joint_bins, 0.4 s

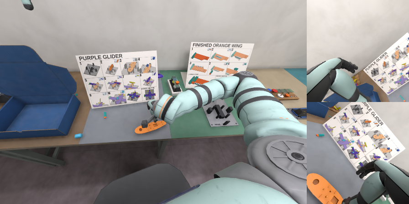R joints 66 56 -71 142 74 -117 135, 380 -127 932, 1 -1 -100, 100 1 1, 62, tips 13 2 104, 18 77 105, 3 77 105. L joints 135 58 -84 88 132 -106 94, 496 100 1320, 0 0 -100, -100 0 0, 81, tips 13 10 103, 18 -89 104, 3 -90 105. Torso joints 257. Base. Head -19 46. Camera 126 -27 1376, 57 -23 -79, -33 -94 4

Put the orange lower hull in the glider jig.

105 98 105 105 83 129 131 197 128 128 128 128 128 128 128 128 128 128 128 128 128 128 128 128 255 128 128 128 128 128 128 128 128 128 128 128 128 128 128 128
